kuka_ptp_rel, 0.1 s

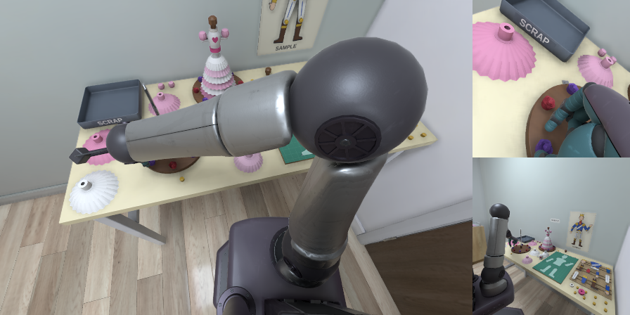R joints -40 17 32 106 -52 39 84, 301 438 46, -4 10 -99, 92 39 0, 15, tips 15 25 124, 16 65 126, 7 45 63, -10 43 56, -22 42 51. Torso joints 436. Base. Camera 9 157 546, 52 2 -86, 3 -100 0

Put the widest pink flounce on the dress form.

PTP_REL {A1 -0.70, A2 2.09, A3 -0.29, A4 -3.20, A5 -0.03, A6 -0.27, A7 0.92}
GRIP(23.0)
SET_middle({middle_x 0.0, middle_y -0.3, middle_z 2.3})
SET_ring({ring_x 0.0, ring_y -0.3, ring_z 1.9})
SET_little({little_x 0.5, little_y -0.3, little_z 1.4})
